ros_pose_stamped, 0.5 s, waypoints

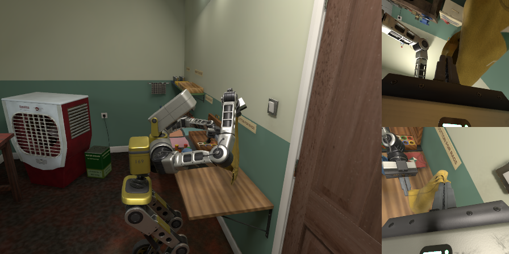R 476 -78 1247, 51 64 -57, 83 -20 52, 2. L 408 -7 1063, 0 -99 -16, 99 2 -17, 3. Base. Camera -30 -1246 1570, 19 93 -31, 98 -19 3
right_pose: {position: {x: 0.4761, y: -0.0780, z: 1.2474}, orientation: {x: -0.622, y: -0.632, z: -0.459, w: 0.052}}
right_gripper: {position: 0.0015}
left_pose: {position: {x: 0.4081, y: -0.0071, z: 1.0633}, orientation: {x: 0.491, y: 0.582, z: -0.497, w: 0.416}}
left_gripper: {position: 0.0026}
base: {forward: 0.0000, left: 0.0000, turn_left: 0.000}

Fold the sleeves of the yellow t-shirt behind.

right_pose: {position: {x: 0.4896, y: -0.0439, z: 1.2453}, orientation: {x: -0.620, y: -0.629, z: -0.464, w: 0.066}}
right_gripper: {position: 0.0000}
left_pose: {position: {x: 0.3828, y: 0.0161, z: 1.0973}, orientation: {x: 0.401, y: 0.665, z: -0.537, w: 0.331}}
left_gripper: {position: 0.0008}
base: {forward: -0.0001, left: 0.0000, turn_left: 0.000}
